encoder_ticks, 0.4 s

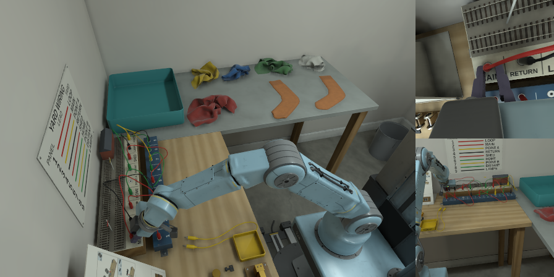R joints 5 43 -2 79 9 27 -28, 769 -63 78, 58 2 -81, 3 -100 -1, 17. Torso joints 453. Base. Camera 624 348 865, -14 -71 -69, -98 20 0
2108,2540,2024,2943,2155,2359,1730,17,453,0,0,2048

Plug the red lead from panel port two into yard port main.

2106,2494,2016,2973,2146,2379,1732,17,453,0,0,2048
